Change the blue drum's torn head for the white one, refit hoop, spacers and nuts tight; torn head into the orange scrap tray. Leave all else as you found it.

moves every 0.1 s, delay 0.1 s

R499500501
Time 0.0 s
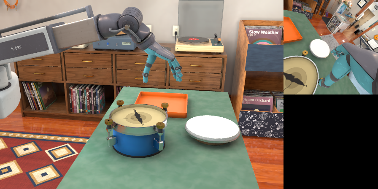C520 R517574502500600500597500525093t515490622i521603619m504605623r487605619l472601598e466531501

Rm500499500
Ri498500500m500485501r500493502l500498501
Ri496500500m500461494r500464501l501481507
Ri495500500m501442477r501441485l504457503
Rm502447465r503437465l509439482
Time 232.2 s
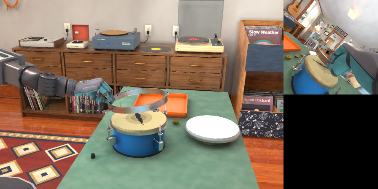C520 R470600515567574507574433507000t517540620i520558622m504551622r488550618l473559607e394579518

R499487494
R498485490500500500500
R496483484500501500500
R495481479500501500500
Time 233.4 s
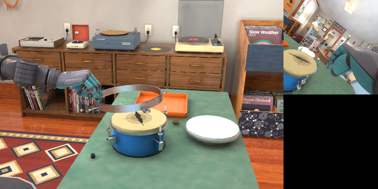C520 R462584482562578507578438502000t516540620i520558622m504551622r488550618l473560607e391564491

R491527461500503502500
R492533465501502502500
R494539471501502501500
R495543477500502501500t505547460i499468483l500501500
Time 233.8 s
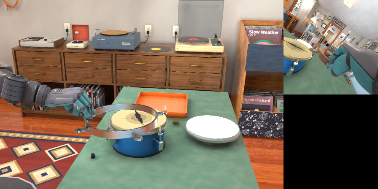C520 R458595465559581506581441499000t516540620i520558622m504551622r488550618l473560607e389571476

R496545484500502502500
R497545489500502502500
R498543494500501501500
R499540498
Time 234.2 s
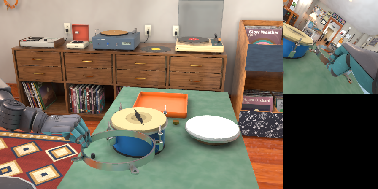C520 R456614456556582506583444496000t516540620i520558622m504551622r488550618l473561607e389586470

R500535500
R500530501
R500525501
R500521501
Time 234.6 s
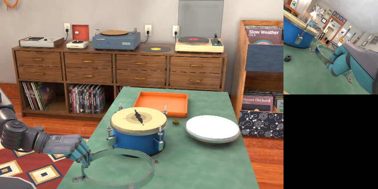C520 R456630456556583506583444495000t516540620i521558622m504551622r488551618l473561607e389599469

R500516501
R500513501t506546461i498469484r500496498l500501500
R500510500
R501510500500500501500t503539473i499476489m502487492r500497499
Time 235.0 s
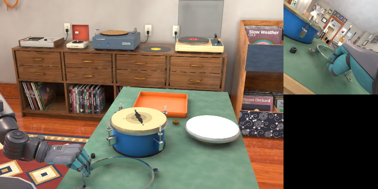C520 R456637456556583506583444495000t516540620i521558622m504551622r488551618l473561607e389606469

Rt499515493i499491497m501495497r501499500
Rt500499500i499500500m501500500r501500500l500499500
Ri500501500m501500500l499500500
Rt500499500m500500499r500500499l500501500
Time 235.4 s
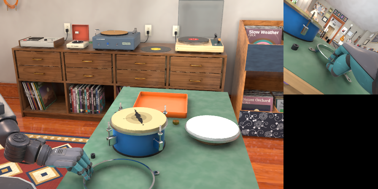C520 R456640456555584506584446495002t516539620i520560622m504552622r488552619l473561607e389607468

Ri500501500m500501499r500501499l500502500
Rt500499499i500503500m500503499r500504500l500504500
Rt500497499i500504500m500504500r500505500
R500500501t500496499i500504500m499504500
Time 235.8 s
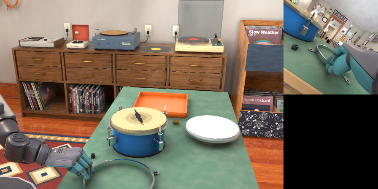C520 R456639456555583506583445495006t516536620i520561622m504554622r488553618l473563607e389607469

Rt499493501i500507501m500509501r500508501l500506501
R500499500t499495502i500508501m500508501r499508501
R500499500t499496502m501507501r499508501
R500498500l500502500
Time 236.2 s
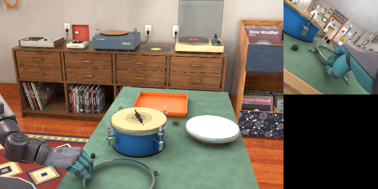C520 R456639456555583506583445495020t515530621i521568623m504562623r488562619l472569608e389607469

R501496501i501500500l500500499
R501495501m500501500r500501500l500499500
R501497500i500498500l500498500
R500499500i500497500l500498500
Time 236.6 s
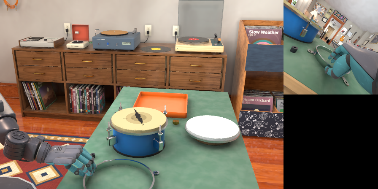C520 R456637456555583506583445495025t515529622i521571623m504566623r487566619l472570608e389605469

Ri500497500
Ri500497500
R501500500t500498500i500501500m500503500r500503500l500503500
R501492500t500494500i500505500m500506500r500507500l500506500
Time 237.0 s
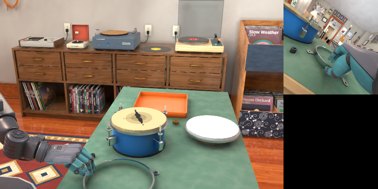C520 R456637456555583506583445495024t515528622i521568623m504566623r487566619l473568608e389605469

R501482502t500498500i500501500m500502500r500502500l500502500
R502471510499501499500t500496500i500503500m500504500r500504500l500503500
R504463519499502498500t500495500i500505500m500505500r500505500l500505499
R505457528499502497500t500493500i500507500m500507500r500507500l500507499
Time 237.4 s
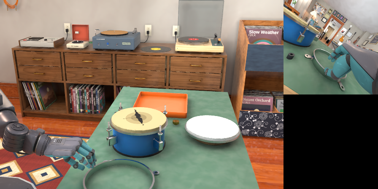C520 R456629457556583505583445495030t515525622i521570623m504570623r487571619l473572608e389598471

R506454535499502496500
R507454540498502496500
R508455541498503495500
R509456543498503495500
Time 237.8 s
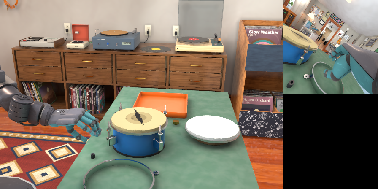C520 R459609471559580502580441494043t515519622i521577623m504577623r487577619l473579607e388583486

R509459545498503495500
R509462547498503495500
R510466550498502495500
R511476553498502495500
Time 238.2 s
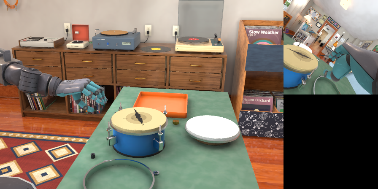C520 R462591490565576496576435492044t515518622i521577623m504577623r487577619l473579607e388571505

R511490554498503495500
R509515547499502495500
R506538536499502495500
R504548521499502496500
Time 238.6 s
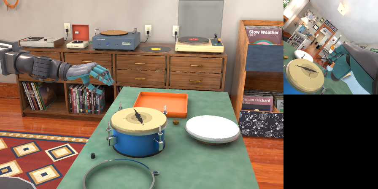C520 R467586512570571492570430491044t515518622i521577623m504577623r487577619l473579607e389570526

R502548510499502497500
R501541504499501498500
R500531502499501499500
R500517501
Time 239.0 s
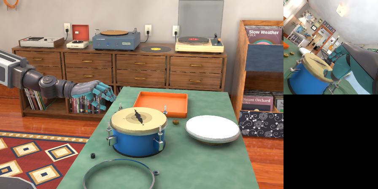C520 R468605518573567489567426490044t515518622i521577623m504577623r487577619l473579607e389587532

R500507500
hold
hold
R501508501
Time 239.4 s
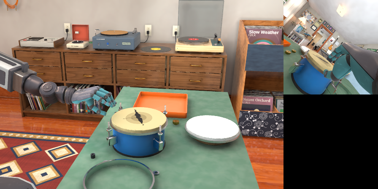C520 R468609518573567488566426490044t515518622i521577623m504577623r487577619l473579607e389591533

R502515501
R505518500
R508518499
R510515499
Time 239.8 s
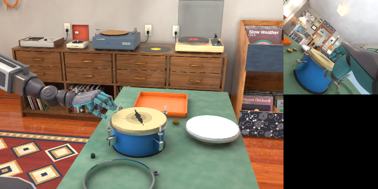C520 R469613518573567488566426490044t515518622i521577623m504577623r487577619l473579607e391594532

R511511499
hold
R503502500
Rt500502500i500498500m500498500r500498500l500498500
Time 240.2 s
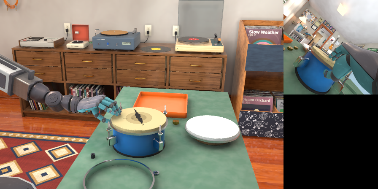C520 R472618517573567488566426490044t515518622i521577623m504577623r487577619l473579607e394598532

Rt500505500i500495500m500494500r500495500l500495501
Rt500505500
Rt500505500i500495500m500494500r500495500l500493501
Rt500504500i500495500m500494500r500495500l500494500
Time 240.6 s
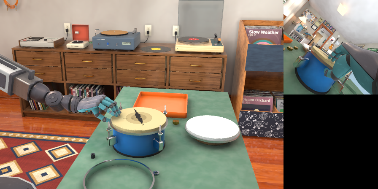C520 R472617517573567488566426490035t515522622i521573623m504572623r487573619l473575608e395598532

Rt500503500i500495500m500494500r500495500l500497500
Rt500504500i500495500m500494500r500495500l500498500
Rt500504500i500495500m500499500r500495500l500496500
Rt500504500i500494499r500495500
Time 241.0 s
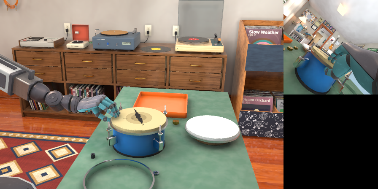C520 R473617517573567488566426490026t515526622i521567623m504567624r487567619l473570608e395598532

Rt500502500i500498500m500497499r500494500l500495500
Rt501506498i500497499m500494498r500495500l500495500
Rt501507497i500496499
Rt501509498i500494499m500494499r500498499l500496500
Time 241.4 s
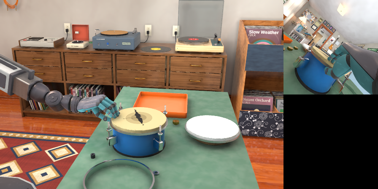C520 R472617517573567488566426490024t515527622i521566623m504566623r487562620l473564608e394598532

Rm500495499r500498499
Ri499496499
hold
Rr501499500
hold
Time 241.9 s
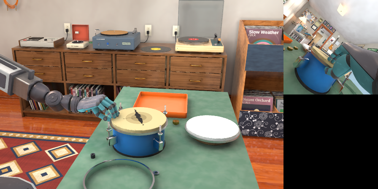C520 R472617517573567488566426490023t515527622i521565623m504565623r487562619l473561608e394598532

R501500500
R501497500
R500493500
R500490500
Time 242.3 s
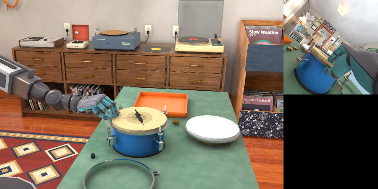C520 R472616517573567488566426490022t515527622i521564622m504565623r488562620l473561608e394597532

R501486500
R503484500
R507484499t499508497i500496500r500499500l500499500
R512484498
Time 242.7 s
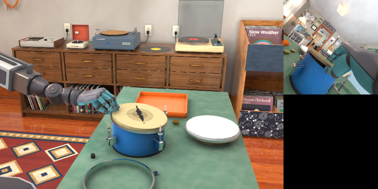C520 R473610517573567488566426490020t516529622i520564622m504564623r488561620l473561608e395592532

R516484498
R518484498
R517482498
R516480498
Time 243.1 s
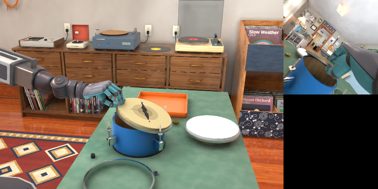C520 R480602516573567488566426490017t515530621i521562623m504562623r488561620l473560608e400586531

R516480497t500507499m500498500r500498499l500499500
R515481497
R509488499t501506499i500497499m500498500
R503496500t501506499i500496499m500497500r499500500l499498500
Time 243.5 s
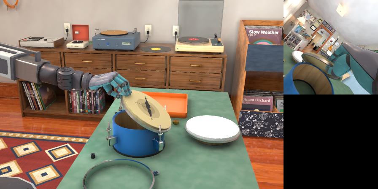C520 R486593515573567488566426490014t514533621i521562623m504561623r488560619l473559608e406579530

R500501500
hold
R500501500t501507498i500495499m500497499l500499500
R500497500t501513495i500492498m500495498r501499500
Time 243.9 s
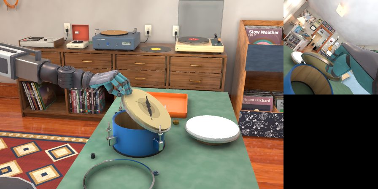C520 R486592515573567488566426490013t515533621i521561622m504560623r487560619l472557608e407578529

R500492500t501515494i500490498
R500487500t501516494i500490497m501494498l500499500
R500484500r500499500
R500480501i499489497m501493498r500498499l500499500
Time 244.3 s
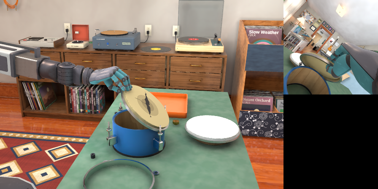C520 R486587515573567488566426490010t514535620i521560622m504559623r488559619l472556607e407575529

R500475501t502514495
R500472500
R501472501
R502475505501499499500t502515495i500491497m500494498r500501500l500499500
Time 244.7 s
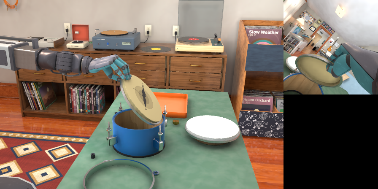C520 R486576515573567488566426490001t515540619i520556621m505555622r488558618l472556607e407566530

R504478510501497498500i500491497m500496499r500501500l500497500
R507481517500495498500m500495499
R510484524500494498500t502510497m500495498
R513485530501493497500
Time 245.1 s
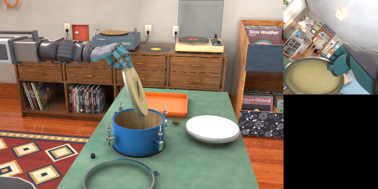C520 R488567521575566492565425493000t515541619i521555621m505554623r488559618l472553607e408558531

R514486535501492497500
R515488539501491496500
R517490541501490496500
R518493543501489496500
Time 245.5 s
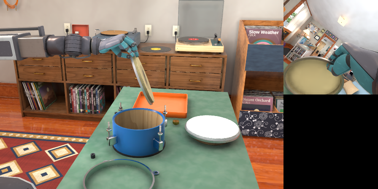C520 R494560537578562502562422499000t515541620i521555621m504554623r488559618l472553607e413555538

R517496544501489495500m500494497
R517500544502489495500
R518502543502488495500
R518505543501488495500
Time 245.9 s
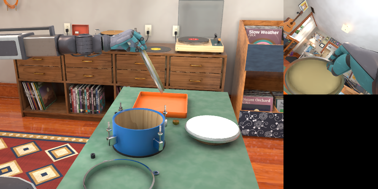C520 R501559556581557516557418507000t515541620i521555621m504554622r488559618l472553607e420556546

R518508544501488495500
R517511543501488496500
R517514542501488496500
R517516541501488496500
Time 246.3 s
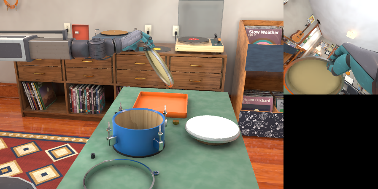C520 R509562575580552531549414516000t515541620i521555621m504554622r488559618l472553607e430561554

R517519539502489496500
R515523537501490496500t501509496i500492497m501493496
R513525533501491496500
R512525528501492497500
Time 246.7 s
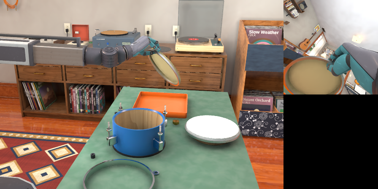C520 R516570592577546544541411522000t515541620i521555621m504554622r488559618l472553607e441570562

R510526522501493498500i499494498
R507524516501494498500
R505523512500496498500
R503520507500497499500
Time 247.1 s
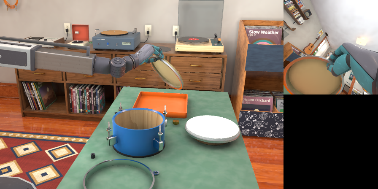C520 R519580602574543552536410524000t515541620i521555621m505553622r488559618l472553607e449581566

R501517504500497499500
R501510501
hold
hold
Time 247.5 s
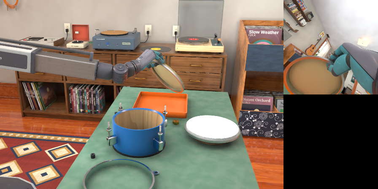C520 R520585603573542554533409525000t515541620i521555621m505553622r488559618l472553607e451587567

hold
R502507501t501506498i500494498r500501500
R504513503t500504499i500495499m500494497
R506519505t500503500i500496499m500495498
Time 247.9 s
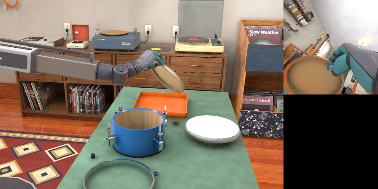C520 R520587604573542554534409525000t515541620i521555621m505553622r488559618l472553607e451588567

R505523504t500503500m500496498r500501501
R503527502501500499500t500503499i499496499r500502501
R499529499i499497499m500497498
R492528494r500499500
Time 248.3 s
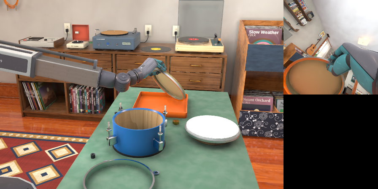C520 R522597605573541554533409524000t515539621i521555621m505553622r488561619l472553607e454596569

R486527490499500501500r500499500
R485524489496500506500i500498499
R485524489493500510500i500498499l500499500
R486524489492500512500
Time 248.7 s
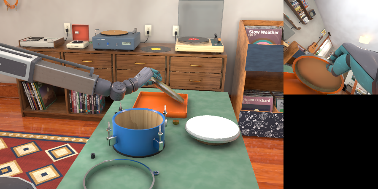C520 R517608601571547552537411528000t515538621i521555621m505553621r488560619l472553607e449604566

R487525490491500513500
R488526491490500513500m500496499
R489526492490499513500
R490527493491499512500
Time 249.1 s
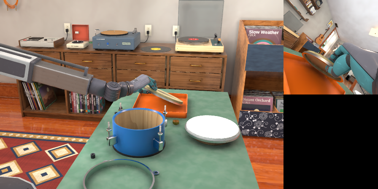C520 R511619597562564545552424538010t514532622i521557621m505556623r488560619l472552607e443603562

R491528494492500511500
R493527495494500509500t501516496i500496499
R494524496496500507500
R497520498497500505500
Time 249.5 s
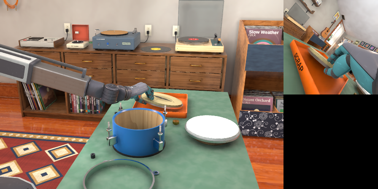C520 R507630594553575539560434545022t515523625i521559622m504560624r488560619l472552607e441604561

R499516499497500504500
R500510500
hold
hold
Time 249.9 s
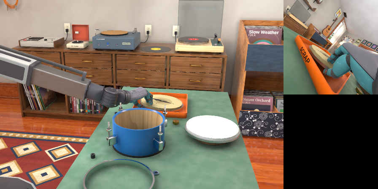C520 R506635593552577537562436546025t515521625i521560622m504562625r488560619l472552607e441608560

hold
Rt500513497i500497499m500494498
R501501500t500501500i500501500m500499500
Rt500499500m500501500r500501500l500501500
Ri500501500
R500500500
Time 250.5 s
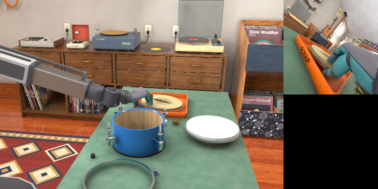C520 R506635593551578537563437546028t515519625i521561622m504563625r488561619l472552607e441608560

R499500500t500500499m500501500r500501500l500501500
R498499499t500497499i500503500m500503499r500504500l500504501
R498499498t500498498i500508500m500508498r500507500l500509501
R497498497t500501499i500505501m500504499r500504500l500505501
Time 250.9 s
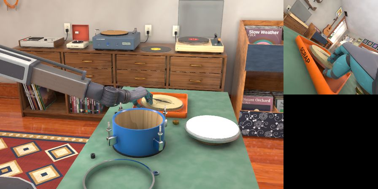C520 R505634593550578537563438546032t515517624i521563622m504565625r488563619l473555607e441607560

R495497496t500503499i500507501m500505499r500505500l499511501
R494496495t500502499i500509501m500504500r500506500l499513500
R493493495t500500499i500511500m500506499r500509500l500513500
R492489494t500500499i500507500l501510499
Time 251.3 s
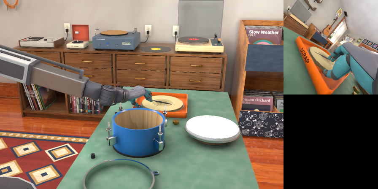C520 R503632591550578537563438547038t515519623i521573623m504572624r488570619l472568608e439605559

R492484494l501507499
R495483496t500501499i500499500
R498483499i500498500
R500480500i500497500
